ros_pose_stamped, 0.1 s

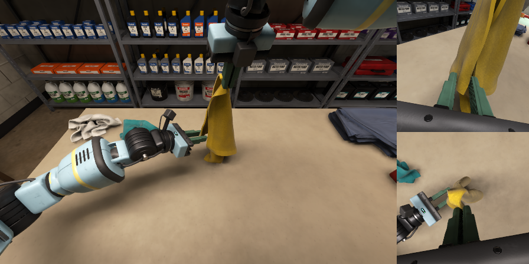R 530 -72 1154, 26 5 -96, 17 -98 0, 3. L 553 -9 939, 49 -79 -37, -85 -53 0, 21. Base. Head 0 46. Camera 184 0 1337, 70 0 -72, 0 -100 0
right_pose: {position: {x: 0.5301, y: -0.0718, z: 1.1543}, orientation: {x: -0.987, y: -0.086, z: -0.132, w: 0.012}}
right_gripper: {position: 0.0035}
left_pose: {position: {x: 0.5529, y: -0.0094, z: 0.9392}, orientation: {x: 0.724, y: -0.399, z: 0.491, w: 0.273}}
left_gripper: {position: 0.0213}
base: {forward: 0.0000, left: 0.0000, turn_left: 0.000}
head: {pan: -0.001, tilt: 0.798}

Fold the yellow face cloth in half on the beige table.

right_pose: {position: {x: 0.5301, y: -0.0719, z: 1.1547}, orientation: {x: -0.988, y: -0.085, z: -0.132, w: 0.012}}
right_gripper: {position: 0.0000}
left_gripper: {position: 0.0103}
base: {forward: 0.0001, left: 0.0001, turn_left: 0.000}
